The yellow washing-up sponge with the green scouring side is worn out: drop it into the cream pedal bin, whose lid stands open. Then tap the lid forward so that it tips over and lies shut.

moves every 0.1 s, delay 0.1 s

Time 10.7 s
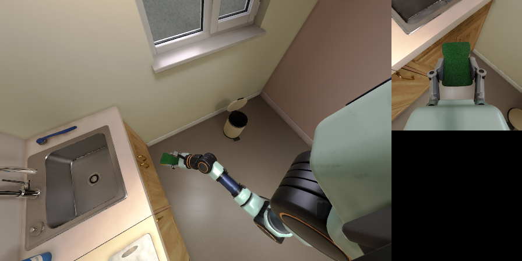C564 R463680294420558519523500597050e564641228

B447454465
B445452464
B444451463
B444450462
B443450462
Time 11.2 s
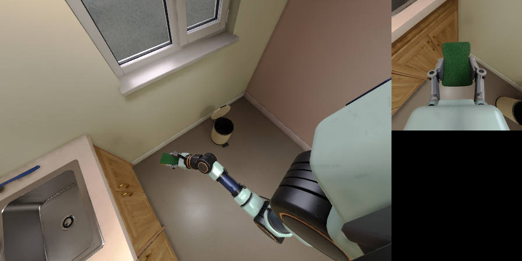C564 R463680294420557519523500597050e564641227

B444451463
B443451463
B444452463
B445452463
B445452463
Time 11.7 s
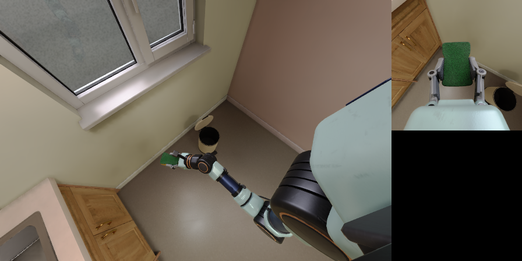C564 R463680294420558519523500597050e564641228

B448454465
B449455466
B449458467
B449462468
B450465469
